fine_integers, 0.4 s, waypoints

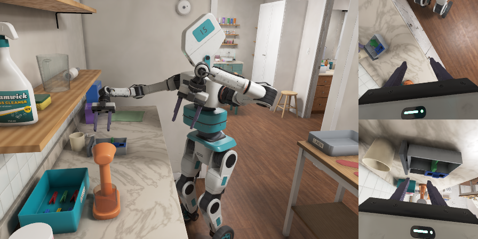R 661 -178 122, 42 67 -61, -85 53 -1, 60. L 444 264 249, 17 -24 -96, -54 79 -29, 80. Base. Camera 1162 1110 666, -60 -73 -34, -78 63 2
66123,-17800,12240,-11134,19958,5396,5983,44426,26435,24884,-9014,28792,-4302,7997,0,0,0

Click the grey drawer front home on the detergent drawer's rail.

64411,-17158,12841,-11210,19940,5492,5983,44441,26443,24877,-9016,28785,-4280,7997,-1,1,7
